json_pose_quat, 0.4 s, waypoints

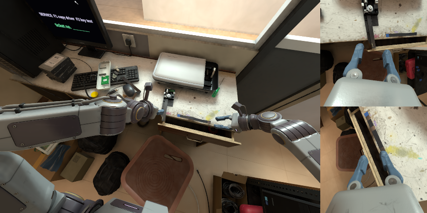R 453 -219 830, 8 68 -73, 97 -21 -9, 28. L 418 84 901, 50 -25 -83, -32 -94 9, 44. Base. Camera 222 15 1327, 45 11 -89, 24 -97 0
{"right": {"position": [0.453, -0.219, 0.830], "rotation": [0.260, -0.734, -0.573, -0.256], "gripper": 0.028}, "left": {"position": [0.418, 0.084, 0.901], "rotation": [0.091, 0.946, -0.140, 0.279], "gripper": 0.044}, "base": [0.000, 0.000, 0.000]}

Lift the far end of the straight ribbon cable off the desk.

{"right": {"position": [0.479, -0.205, 0.771], "rotation": [0.297, -0.642, -0.640, -0.299]}, "left": {"position": [0.427, 0.093, 0.884], "rotation": [0.101, 0.899, -0.283, 0.319]}}
